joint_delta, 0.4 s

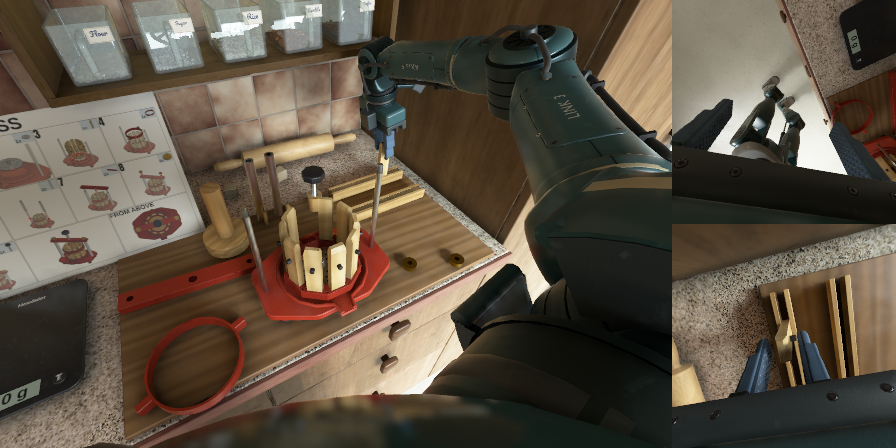R joints 99 51 -119 50 -83 78 -83, 544 -545 1016, -2 -20 -98, -99 16 -1, 30. L joints 134 71 -94 127 -55 111 -78, 282 281 1244, 0 0 -100, 65 -76 0, 110. Torso joints 479. Base. Head -38 45. Camera 94 -50 1410, 56 -44 -70, -61 -79 0

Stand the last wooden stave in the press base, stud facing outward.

R500500500499500500499470
